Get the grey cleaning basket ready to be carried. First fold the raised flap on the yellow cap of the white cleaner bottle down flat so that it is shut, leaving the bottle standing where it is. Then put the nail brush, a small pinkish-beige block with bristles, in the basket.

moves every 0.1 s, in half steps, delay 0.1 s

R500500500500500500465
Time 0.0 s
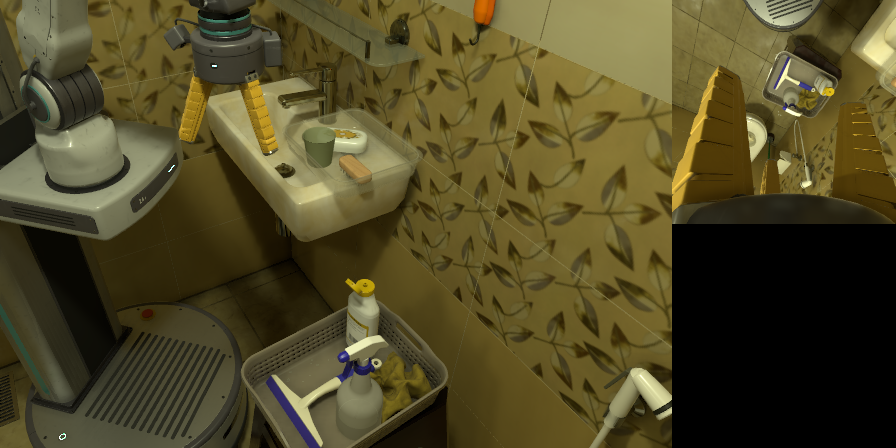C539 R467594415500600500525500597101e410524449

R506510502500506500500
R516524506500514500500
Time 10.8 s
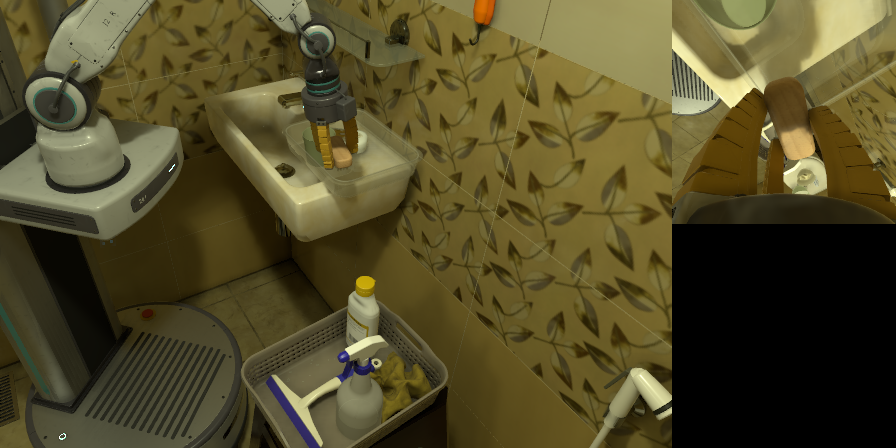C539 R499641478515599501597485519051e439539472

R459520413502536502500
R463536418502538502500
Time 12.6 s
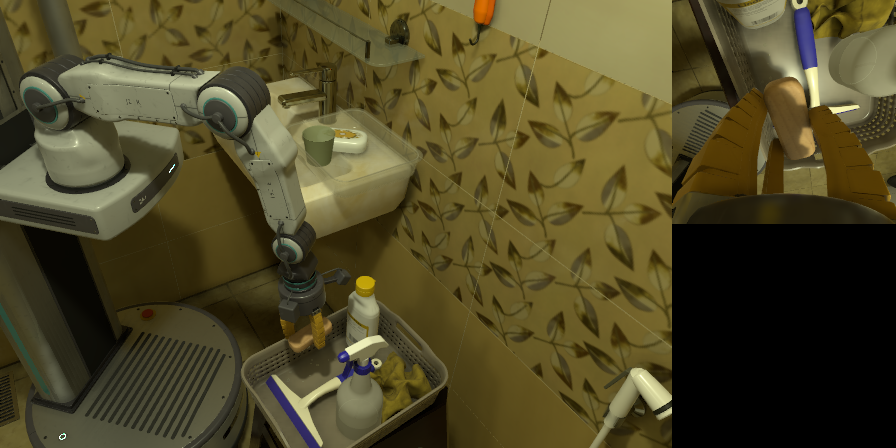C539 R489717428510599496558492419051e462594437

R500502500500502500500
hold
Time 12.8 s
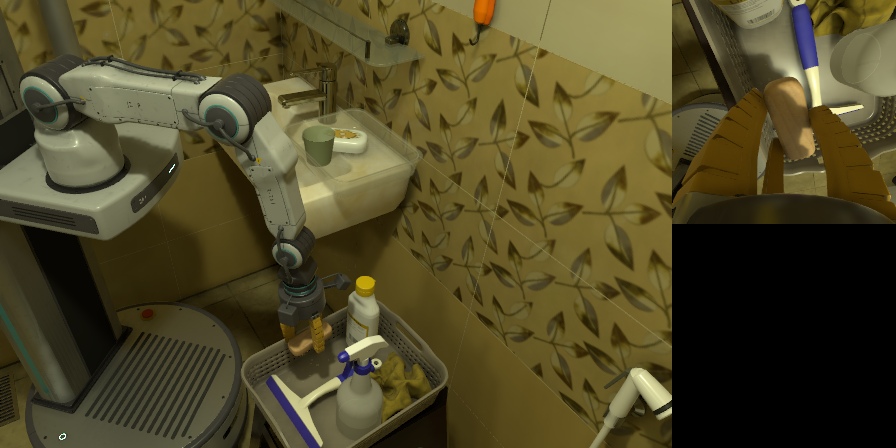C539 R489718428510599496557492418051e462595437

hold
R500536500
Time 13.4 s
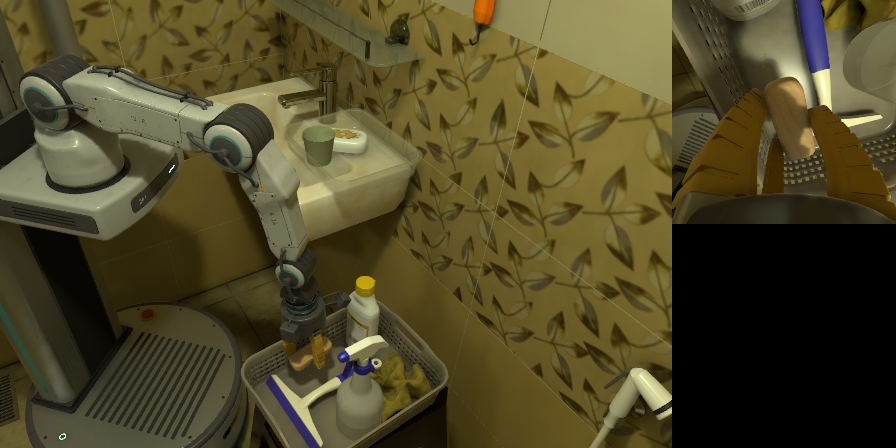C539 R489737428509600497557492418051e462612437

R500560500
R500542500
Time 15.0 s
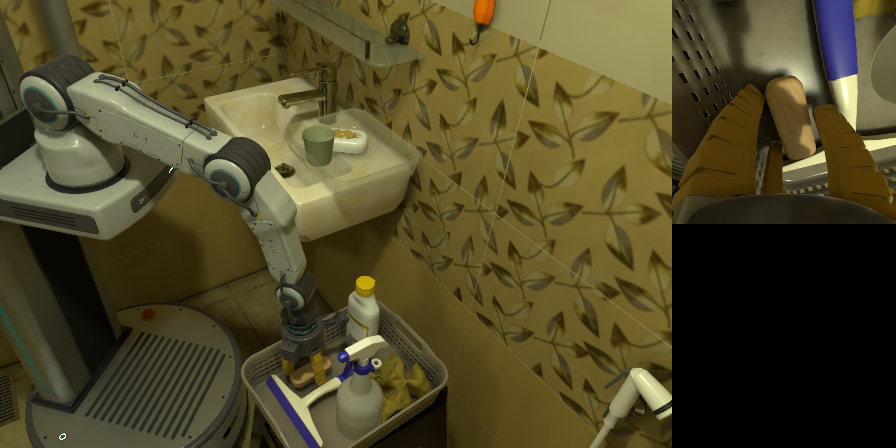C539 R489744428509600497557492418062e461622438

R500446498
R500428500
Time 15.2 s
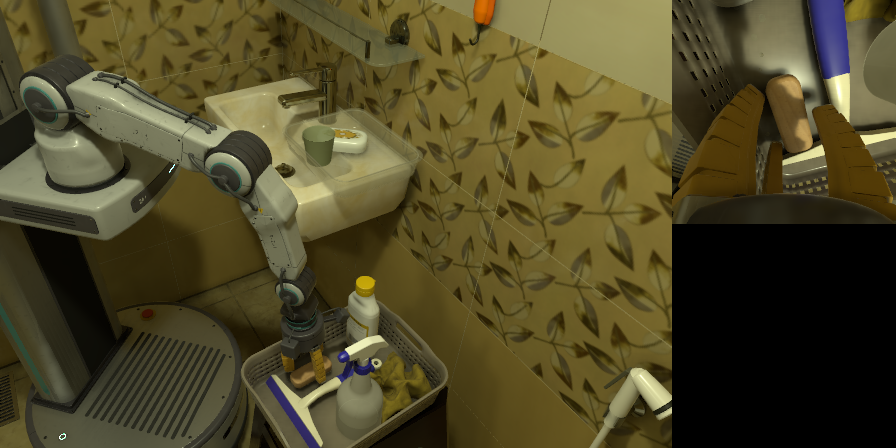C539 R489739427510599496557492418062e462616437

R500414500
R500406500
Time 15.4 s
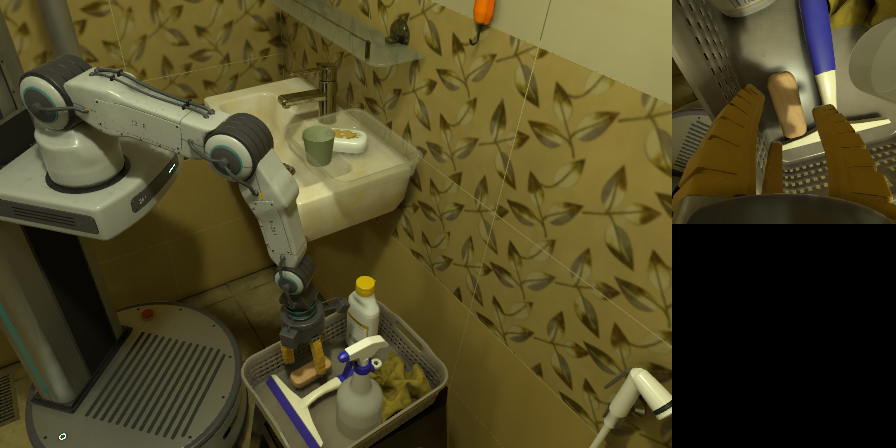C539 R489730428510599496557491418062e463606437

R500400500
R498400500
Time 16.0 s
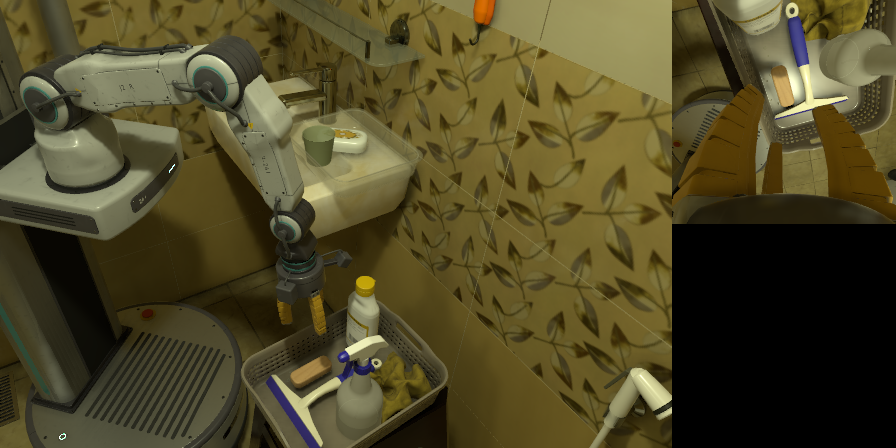C539 R489699428510599496557491418062e459577438

R498472500
hold
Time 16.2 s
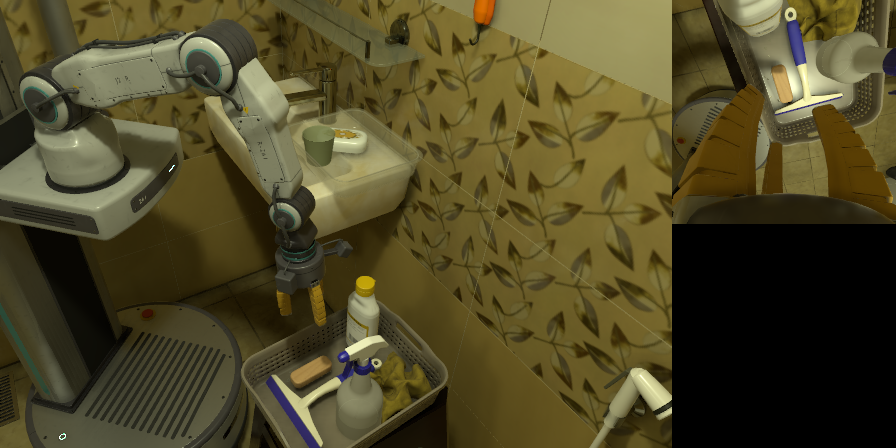C539 R489695428510599496557491418062e458574439

hold
hold
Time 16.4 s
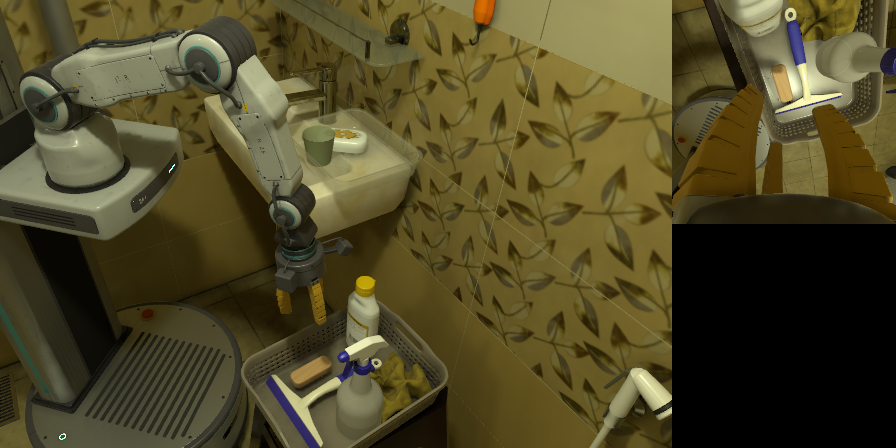C539 R489695428509599496557492418062e458574439

hold
hold
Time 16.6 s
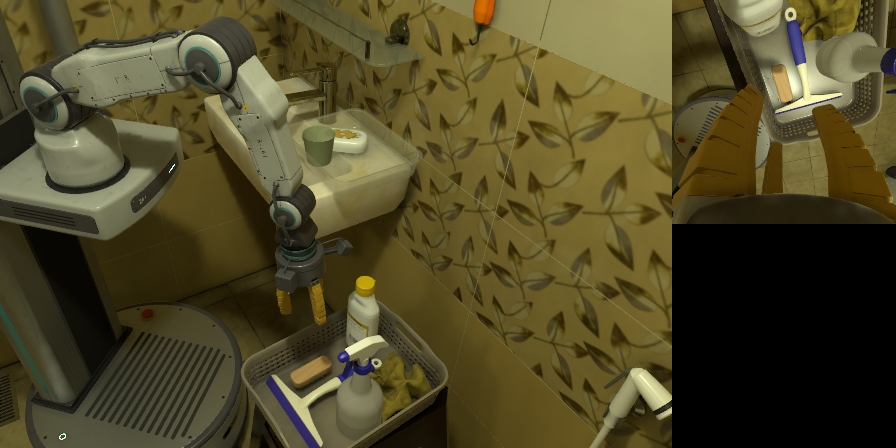C539 R489695428509599497557492418062e458574439

hold
hold
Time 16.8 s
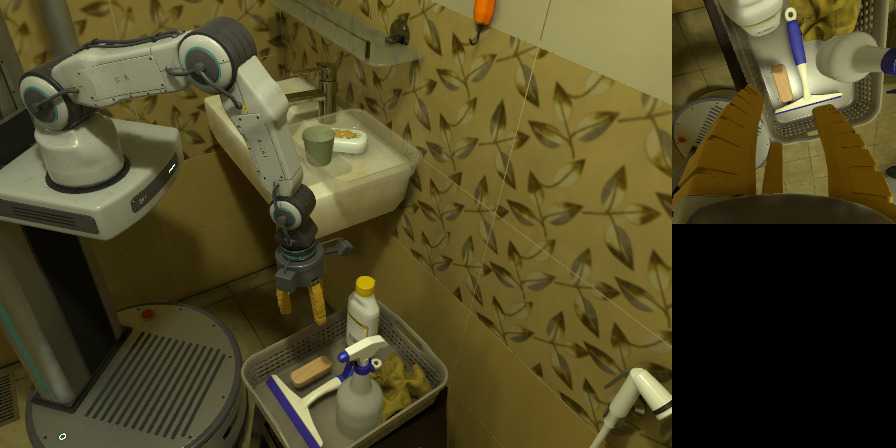C539 R489695428509599497557492418062e458574439

hold
hold
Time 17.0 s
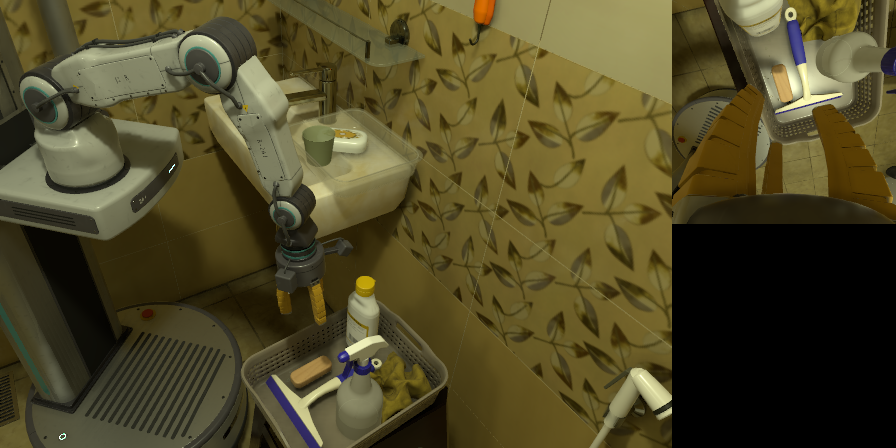C539 R489695428509599497557492418062e458574439

done
